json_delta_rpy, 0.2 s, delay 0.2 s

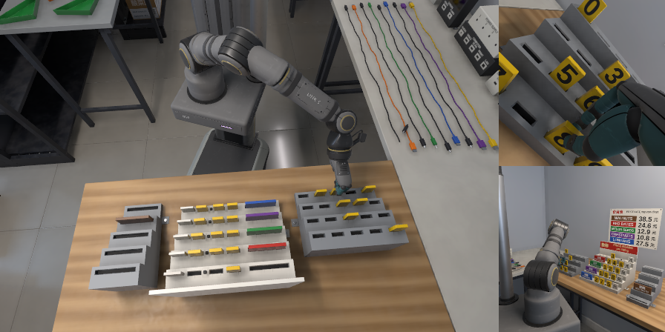R 317 521 875, 11 4 -99, 92 37 11, 0, tips 13 30 104, 15 46 106, 6 37 59. Base. Camera 683 362 1625, -43 -14 -89, -29 96 -1

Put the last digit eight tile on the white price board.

{"arm": {"position": {"x": 16.3, "y": -12.8, "z": 32.5}, "middle": {"middle_x": 0.0, "middle_y": 0.1, "middle_z": -2.5}}}
